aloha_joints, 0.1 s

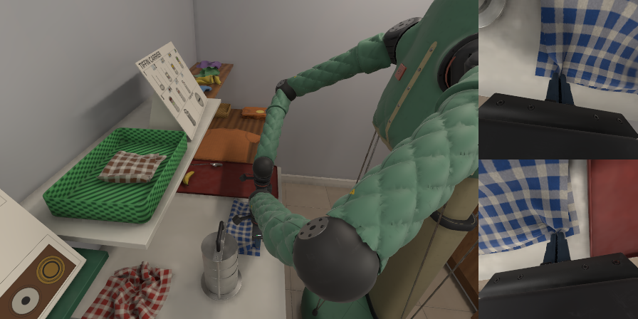R joints 55 31 -101 104 -128 72 -99, 566 -30 23, 0 0 -100, 2 -100 0, 1. L joints 66 43 -115 109 56 -59 80, 563 180 24, -1 -1 -100, 2 -100 1, 2. Torso joints 932. Base. Camera 574 843 827, 9 -84 -54, -99 -12 2
[1.156, 0.751, -2.006, 1.897, 0.977, -1.030, 1.400, 0.02, 0.967, 0.541, -1.757, 1.816, -2.234, 1.259, -1.724, 0.01, 0.932, 0.000, 0.000, 0.000]

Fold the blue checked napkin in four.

[1.150, 0.749, -2.007, 1.892, 0.971, -1.027, 1.402, 0.03, 0.964, 0.552, -1.760, 1.816, -2.238, 1.251, -1.730, 0.00, 0.932, 0.000, 0.000, 0.000]
